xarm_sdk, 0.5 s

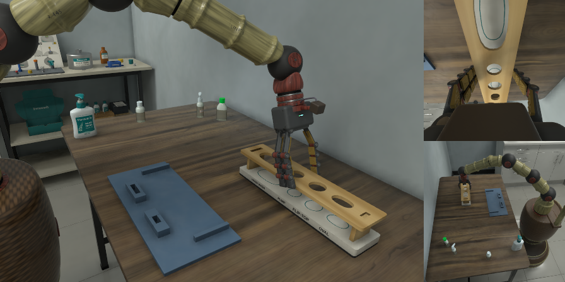R 740 -380 81, 1 -36 -93, 100 1 0, 87. Base. Camera 201 -801 465, 49 76 -41, 84 -53 2
arm.set_servo_cartesian([740.5, -380.1, 81.2, 179.7, 21.0, 90.4])
arm.set_gripper_position(563)
base.move(0.0, 0.0, 0.0)

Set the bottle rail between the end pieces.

arm.set_servo_cartesian([740.6, -379.7, 70.3, 180.1, 21.3, 90.6])
arm.set_gripper_position(508)
